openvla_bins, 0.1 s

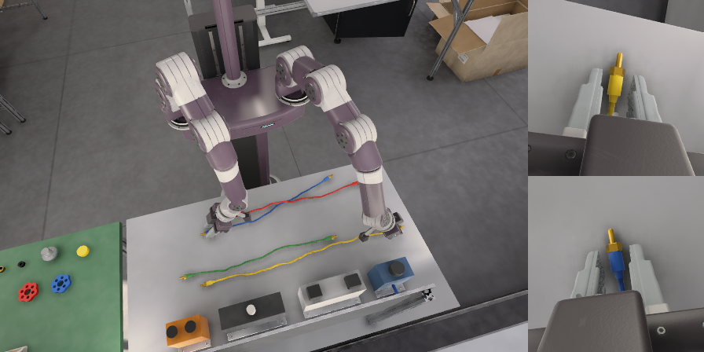R -201 200 1120, -52 56 64, -28 -82 49, 28. L 474 184 1093, 60 28 75, 27 81 -52, 28. Base. Camera 1073, -5 -52 -85

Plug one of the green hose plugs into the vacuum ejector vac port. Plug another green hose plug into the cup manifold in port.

131 125 121 128 128 128 76 118 126 120 128 128 128 76 128 128 128
